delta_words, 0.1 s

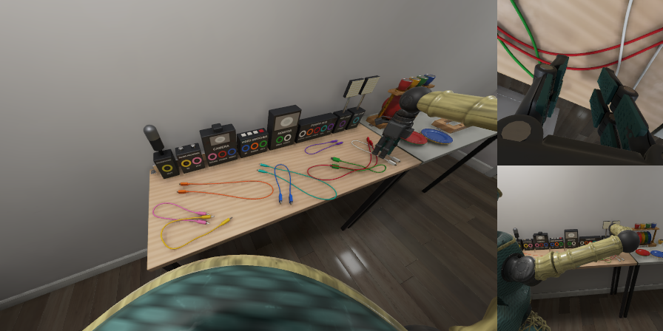R 608 493 572, 3 100 -7, 85 1 52, 40. Base. Head 5 46. Camera 1409, 0 72 70, 100 0 0

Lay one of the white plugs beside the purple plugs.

R right 46 down 3 near 9 ccw 2 B500500500
